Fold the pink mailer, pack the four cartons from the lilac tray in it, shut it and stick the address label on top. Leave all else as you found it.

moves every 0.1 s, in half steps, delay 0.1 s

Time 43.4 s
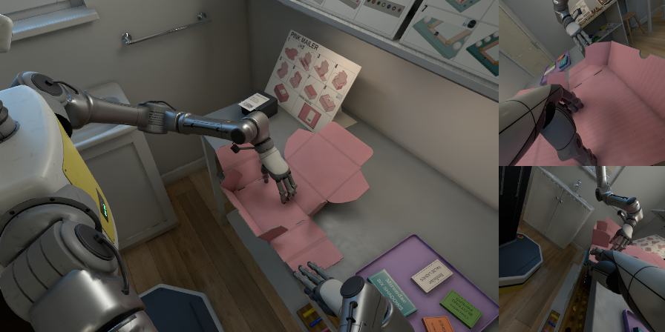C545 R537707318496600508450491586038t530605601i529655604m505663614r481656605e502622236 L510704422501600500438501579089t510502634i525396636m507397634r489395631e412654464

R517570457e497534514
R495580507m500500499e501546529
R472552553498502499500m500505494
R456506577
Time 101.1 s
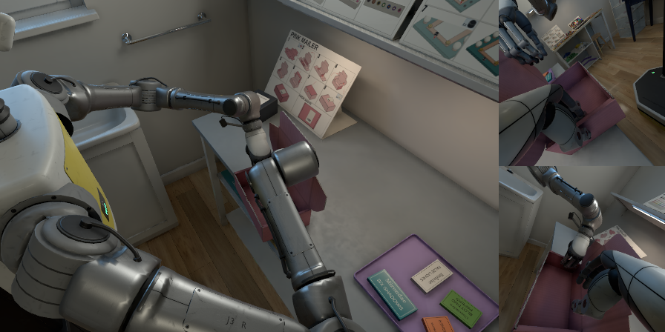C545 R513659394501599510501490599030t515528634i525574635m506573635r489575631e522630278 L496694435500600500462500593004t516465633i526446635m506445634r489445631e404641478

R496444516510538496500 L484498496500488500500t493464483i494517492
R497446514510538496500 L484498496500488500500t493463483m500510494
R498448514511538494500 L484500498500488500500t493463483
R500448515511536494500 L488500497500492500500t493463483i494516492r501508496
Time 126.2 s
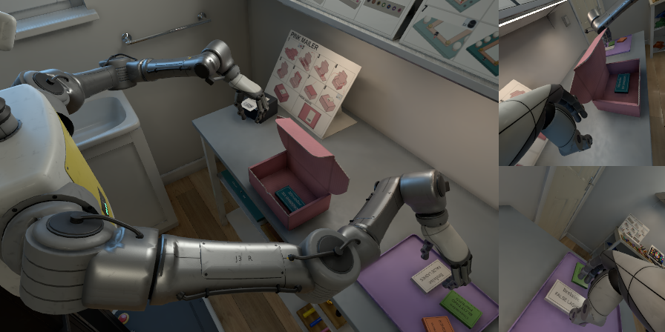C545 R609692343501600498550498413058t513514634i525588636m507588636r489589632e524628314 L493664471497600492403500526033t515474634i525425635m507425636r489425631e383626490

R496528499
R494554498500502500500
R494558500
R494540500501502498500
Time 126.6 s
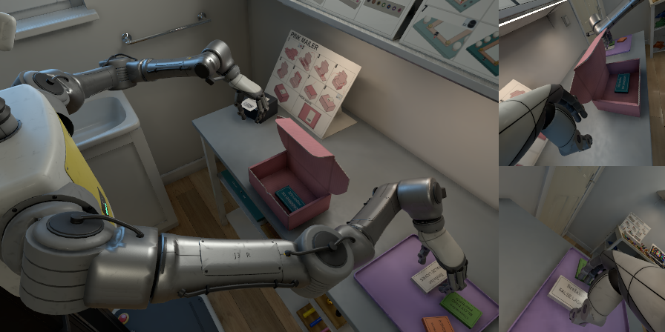C545 R609701343500600498549498413058t513514634i525588636m507588636r489589632e521631320 L493664471497600492403500526033t515474634i525425635m507425636r489425631e383626490

R494520498
hold
hold
Rt500502500i500498500m500498500r500498500
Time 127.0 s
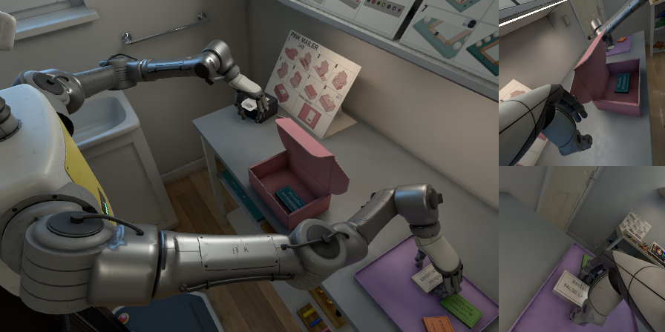C545 R609703344501600498548498413058t513514634i525588636m507588636r489589632e520632322 L493664471497600492403500526033t515474634i525425635m507425636r489425631e383626490

Rt501505500i500495500m500495500r500495500
Rm500495500
Rt501505500i500495500m500495500r500495500
Rt501504500i500494500m500495500r500495500
Rt501504500i500494500m500495500r500494500
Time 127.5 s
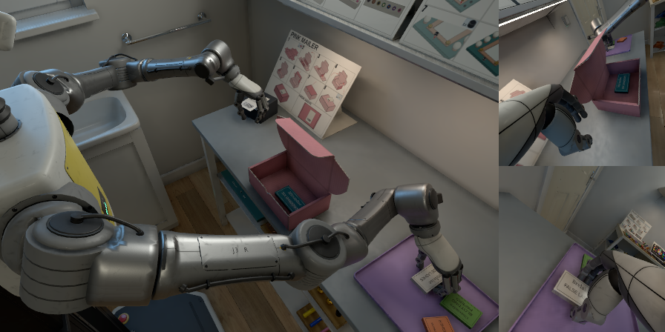C545 R609703344501600498549498413048t513518634i525582636m506582636r489583632e520632322 L493664471497600492403500526033t515474634i525425635m507425636r489425631e383626490

Rt500499500i500494500m500495500r500494500
Rt500501500i500498500m500499500r500494500
Rt500507499i499496499m500499499r500499499
Rt501515498i499495498m500499499r500498499
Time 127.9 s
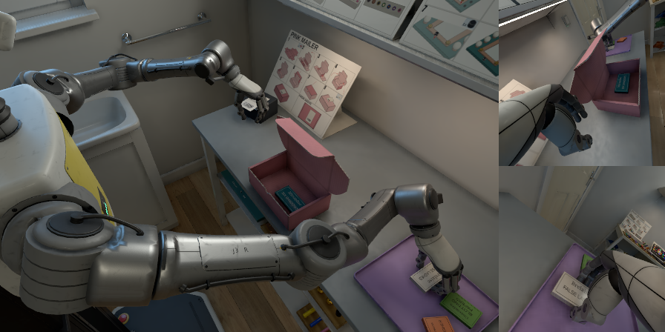C545 R609703343501600498548498413046t513516634i525578636m506579636r489577632e520632321 L493664471497600492403500526033t515474634i525425635m507425636r489425631e383626490

Rt502518497i499493498m500497498
Rt501516498r500499500
Rt501516498i499492499m500496499
Rt501515498r500498500
R495492496t501515498
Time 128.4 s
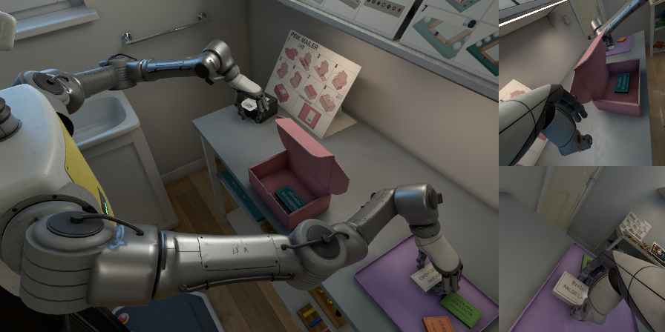C545 R609703344501600498549498413043t513519634i525578635m507579635r489579632e520632322 L493664471497600492403500526033t515474634i525425635m507425636r489425631e383626490

R495466496t501515497i500491498
R495442496t501515497
R495452496t501515497
Rt501515497
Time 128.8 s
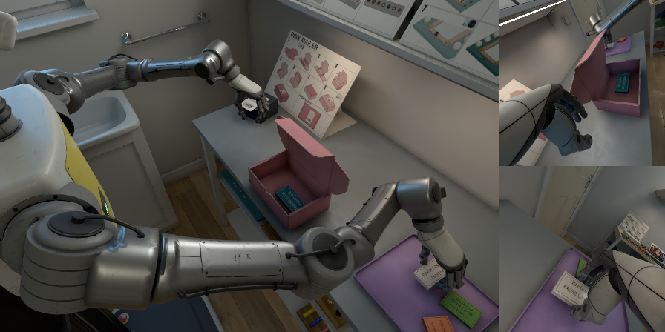C545 R609695343502600498549497413043t513519634i525578635m507579635r489579632e523630315 L493664471497600492403500526033t515474634i525425635m507425636r489425631e383626490

Rt501515498
Rt501515498
Rt501515498
Rt501515498i499492499
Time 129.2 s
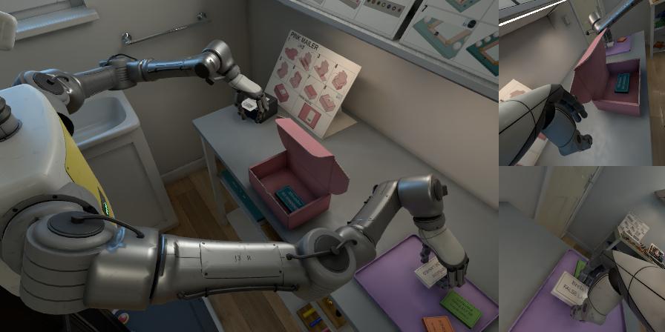C545 R609695343501600498549498413043t513519634i525577635m507578635r489579632e523630315 L493664471497600492403500526033t515474634i525425635m507425636r489425631e383626490

Rt501515498
R495498496t501515498
Rt501515497
Rt501515497
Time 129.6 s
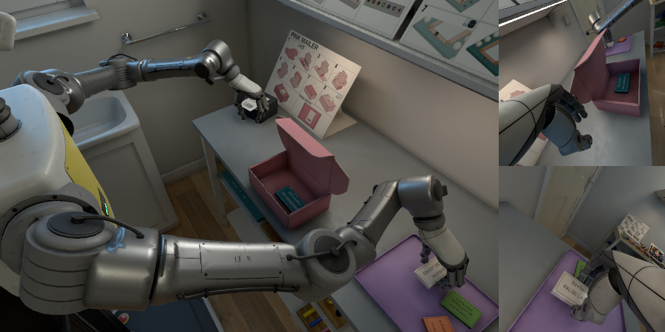C545 R608695343501600498548498413043t513519634i525578636m507579635r489579632e523630315 L493664471497600492403500526033t515474634i525425635m507425636r489425631e383626490

Rt500515497
Rt500515498r500497499
R483494506500492500500t500515498e502500484
R457486517500476500500t500515498e504508437
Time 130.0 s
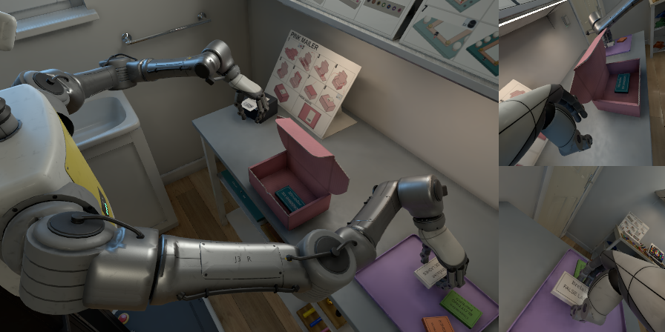C545 R608695344501600498550497414043t513519634i525578636m507578635r489578631e523630313 L493664471497600492403500526033t515474634i525425635m507425636r489425631e383626490

R437480522500464500500t500515497r500498500
R430478524502460501500t500515497
R429480525501462503500t500515497
R431480526499462502500t500515498
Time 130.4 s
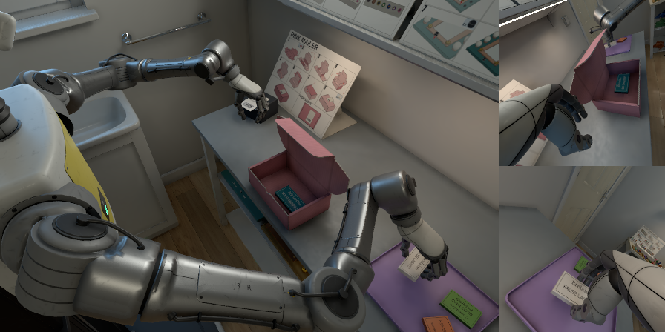C545 R594691349503600498571497430043t513519634i525578636m507579635r489579632e522633295 L493664471497600492403500526033t515474634i525425635m507425636r489425631e383626490

R430480528499460502500t500515498
R432478529501460503500t500515498r500497499e498494456
R431480526501460503500t500515497e498494462
R431478526501460503500t500515497e498492467
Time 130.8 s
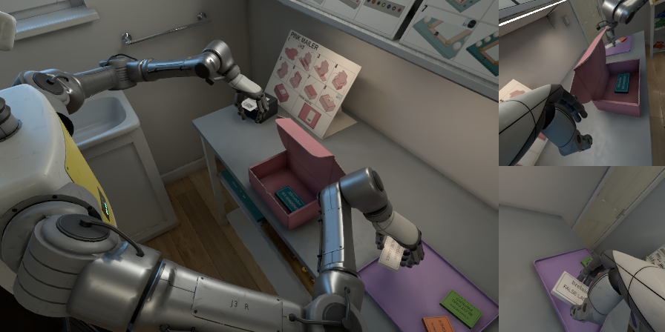C545 R580687355503600498588497453043t513519634i525578636m507578635r489578631e522633285 L493664471497600492403500526033t515474634i525425635m507425636r489425631e383626490

R430478528501462503500t500515497r500498500e499492471
R432478529502462501500t500515498
R432480529500460500500t500515498
R433480527499460502500t500515498
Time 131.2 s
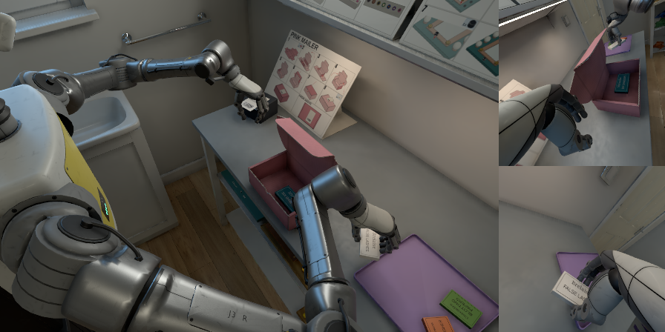C545 R566683361503600499598496479043t513519634i525578636m507579635r489579632e521632279 L493664471497600492403500526033t515474634i525425635m507425636r489425631e383626490

R432480531501460503500t500515497
R435480534501460503500t500515497
R436484541500460500500t500515497e505490504
R438486548500462500500t500515498
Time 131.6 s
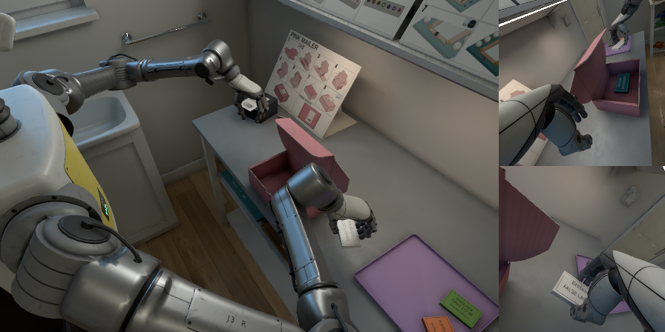C545 R553680369503600500600497508043t513519634i525578636m507579635r489579632e521630277 L493664471497600492403500526033t515474634i525425635m507425636r489425631e383626490

R439490555501462503500t500515498r500497499
R442494563501460503500t500515498
R442496574502460501500t500515497e508502544
R440498584502464501500t500515497r500498500e508504559
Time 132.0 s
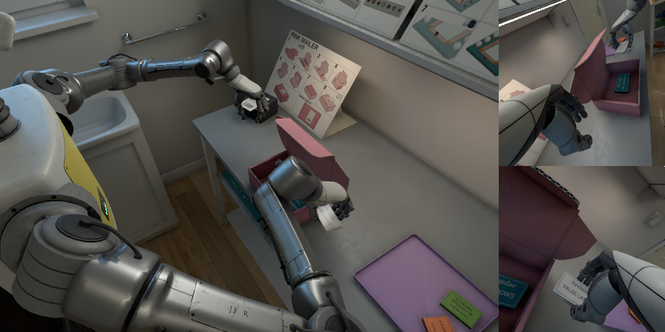C545 R540679382503600501593497536043t513519634i525578636m507578635r489578631e522631283 L493664471497600492403500526033t515474634i525425635m507425636r489425631e383626490

R440500590500472500500t500515497e504512575
R440504595500480500500t500515497e499518588
R443514593502488501500t500515498e491524591
R449532585t500515498e484530588
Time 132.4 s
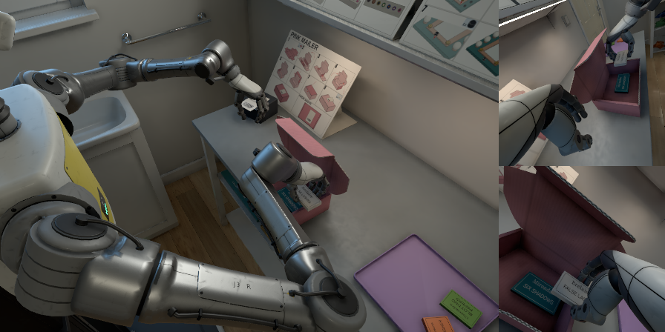C545 R528680402502600501586498550043t513519634i525578636m507579635r489579632e522634301 L493664471497600492403499526033t515474634i525425635m507425636r489425631e383626490

R463558560t500515498
R480586529t500515497
R493588506t500515497
R500568496t500515497e481528499
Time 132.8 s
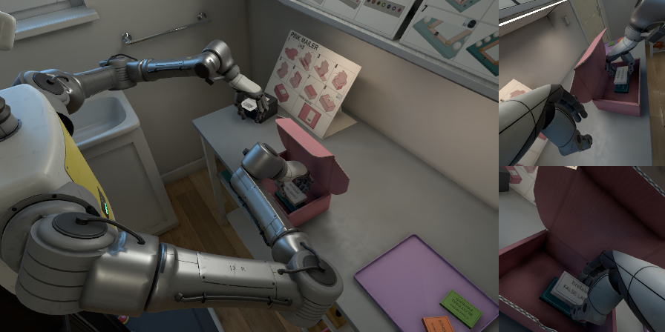C545 R523696411502600501586498551043t513519634i525578636m507579635r489579632e517643309 L493664471497600492403500526033t515474634i525425635m507425636r489425631e383626490

R502538494t500508499i500496499m500498500r500499500
Rt500500501i500499500m500499500r500499500
R499502497t500499500i500501500m500501500r500501500
hold
